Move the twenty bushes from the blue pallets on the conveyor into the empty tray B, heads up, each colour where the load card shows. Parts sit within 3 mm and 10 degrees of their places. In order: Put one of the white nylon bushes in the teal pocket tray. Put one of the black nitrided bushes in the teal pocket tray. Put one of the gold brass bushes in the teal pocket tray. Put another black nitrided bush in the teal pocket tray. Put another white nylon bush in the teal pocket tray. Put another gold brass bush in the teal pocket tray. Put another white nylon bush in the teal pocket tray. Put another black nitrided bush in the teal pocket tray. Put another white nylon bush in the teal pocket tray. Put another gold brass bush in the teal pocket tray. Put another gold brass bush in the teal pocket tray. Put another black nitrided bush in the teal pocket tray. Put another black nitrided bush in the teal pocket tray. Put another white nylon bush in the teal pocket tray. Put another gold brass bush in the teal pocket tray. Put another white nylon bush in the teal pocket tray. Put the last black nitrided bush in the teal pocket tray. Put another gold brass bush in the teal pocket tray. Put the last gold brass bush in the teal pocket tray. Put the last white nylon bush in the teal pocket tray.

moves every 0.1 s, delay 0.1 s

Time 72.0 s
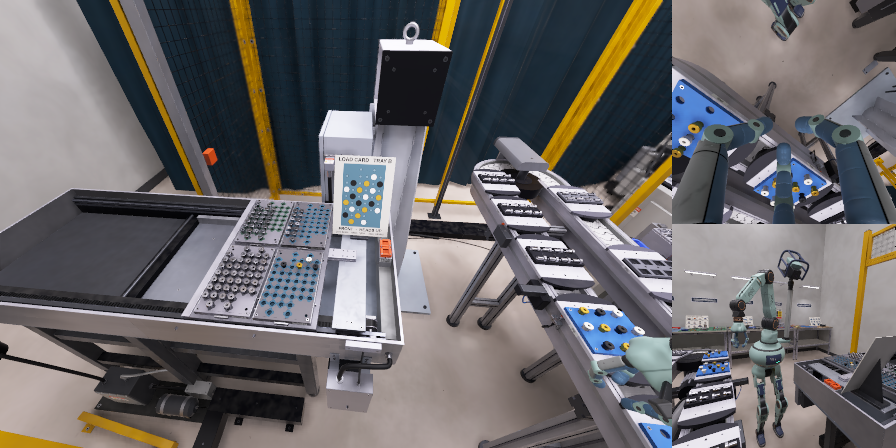C541 R632632283500600501488499599030t500477646i520512646m480511646e572513254

R538502460499504500500
R537503459499504500500
R535504460499504499500
R533505462499504499500
R530506465499503499500
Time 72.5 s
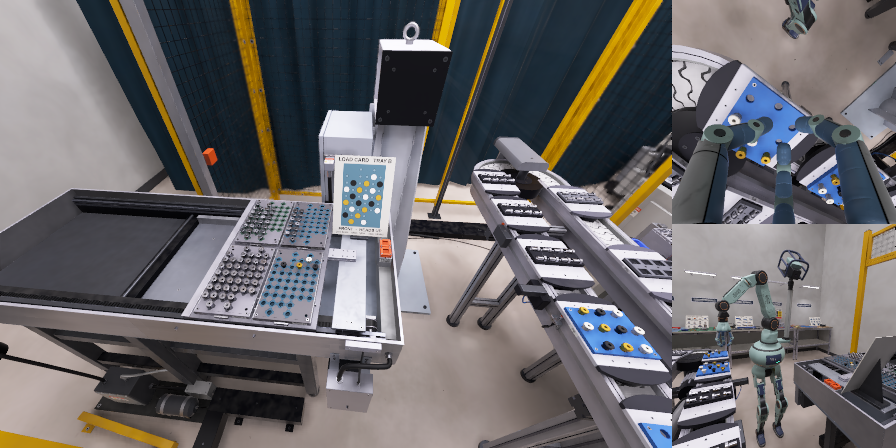C541 R652633261499600501497499600030t500477646i520512646m480511646e584516251

R525508471499502499500
R519510477
R512510485
R507509492500501499500
R502506497
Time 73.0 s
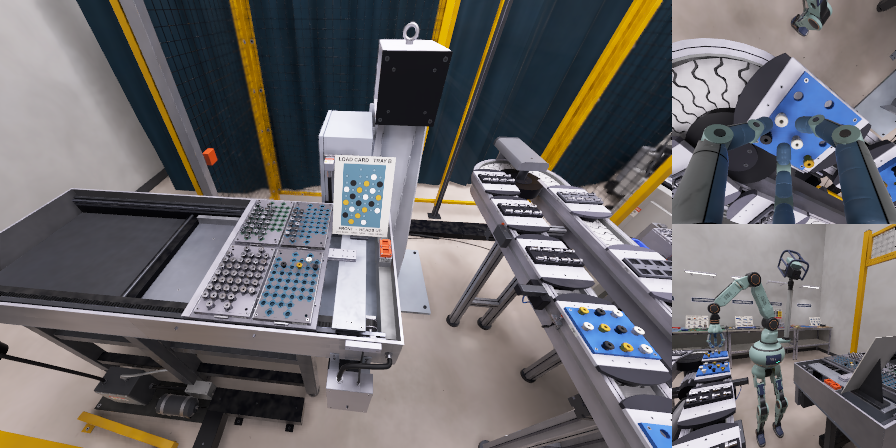C541 R662638248500600500499500600030t500477646i520512646m480511646e595520247

hold
R500500500
hold
R500502500
R500509500
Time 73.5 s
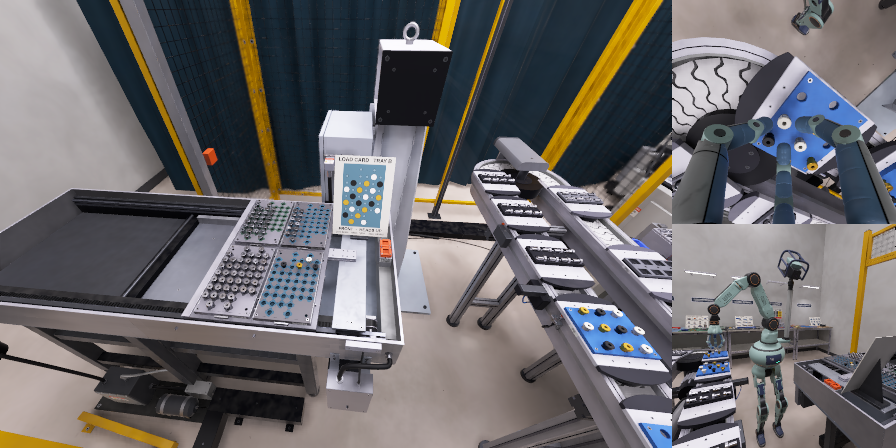C541 R662639248500600500500500600030t500477646i520512646m480511646e596520246

R500515500
R500515500
R500511500
R500506500
hold
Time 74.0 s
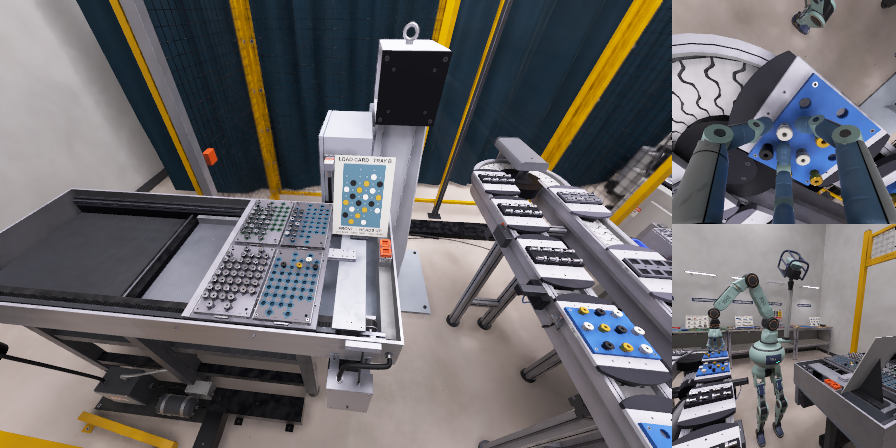C541 R662645248500600500500500600030t500477646i520512646m480511646e599522247

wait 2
Rt500504500i496498500m503498500
hold
Rt500504500i496498500m503498500
Rt500504500i496498500m503498500
Rt500504500i496498500m503498500
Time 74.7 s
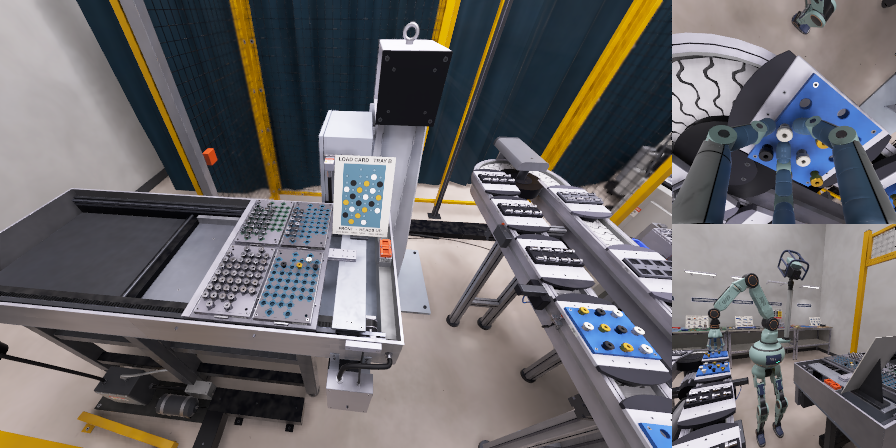C541 R662645248500600500500500600022t500481646i516510646m483509646e600523247

Rt500504500i497498500m504498500
Rt500502499i497498498m503499499
Rt500510495i486492492m513493493
Rt500518490i477486484m523487485
Rt500519489i476486483m524487483
